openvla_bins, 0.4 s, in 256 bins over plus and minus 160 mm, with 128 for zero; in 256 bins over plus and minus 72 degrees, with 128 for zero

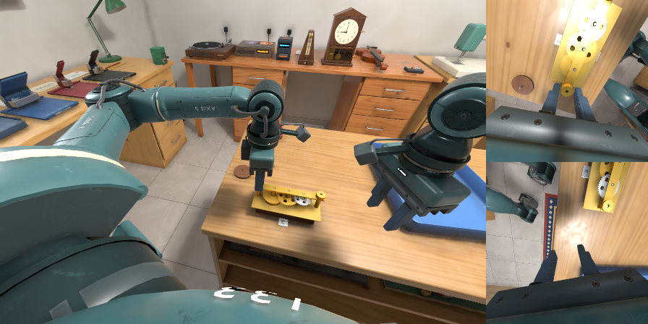R 257 92 362, 0 75 66, -12 -66 74, 40. L 41 47 494, -1 75 66, -11 66 -75, 28. Base. Head 38 42. Camera 454, 0 -75 -67

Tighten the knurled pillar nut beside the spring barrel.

128 128 128 128 128 128 93 128 128 128 128 64 72 65 128 128 128 128 128
